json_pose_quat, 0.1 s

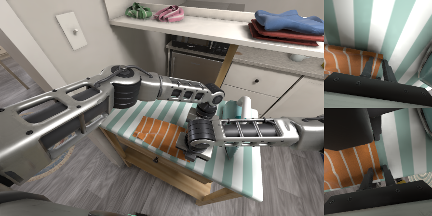R 314 -71 875, 14 -5 -99, -29 -96 1, 28. L 398 -94 877, -21 6 -98, -30 -96 0, 27. Base. Head 9 49. Camera 117 12 1355, 65 10 -75, 15 -99 0
{"right": {"position": [0.314, -0.071, 0.875], "rotation": [0.013, 0.986, -0.147, 0.071], "gripper": 0.028}, "left": {"position": [0.398, -0.094, 0.877], "rotation": [0.016, -0.983, 0.149, 0.109], "gripper": 0.027}, "base": [0.000, 0.000, 0.000], "head": [0.151, 0.848]}

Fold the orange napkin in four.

{"right": {"position": [0.315, -0.070, 0.872], "gripper": 0.022}, "left": {"position": [0.398, -0.093, 0.876], "gripper": 0.023}, "head": [0.152, 0.846]}
